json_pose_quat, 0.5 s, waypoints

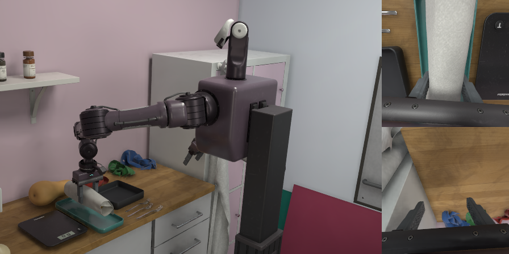R 409 -224 1003, 50 -1 -87, 0 100 -1, 80. L 489 324 957, 1 0 -100, 8 100 1, 53. Base. Camera -764 1255 1708, 60 -75 -27, -77 -64 6
{"right": {"position": [0.409, -0.224, 1.003], "rotation": [0.258, -0.001, 0.966, -0.003], "gripper": 0.080}, "left": {"position": [0.489, 0.324, 0.957], "rotation": [0.007, 0.041, 0.999, 0.003], "gripper": 0.053}, "base": [0.000, 0.000, 0.000]}

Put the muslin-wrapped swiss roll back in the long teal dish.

{"right": {"rotation": [0.258, -0.001, 0.966, -0.002]}, "left": {"position": [0.487, 0.346, 0.946], "rotation": [0.004, 0.001, 1.000, 0.001], "gripper": 0.051}}
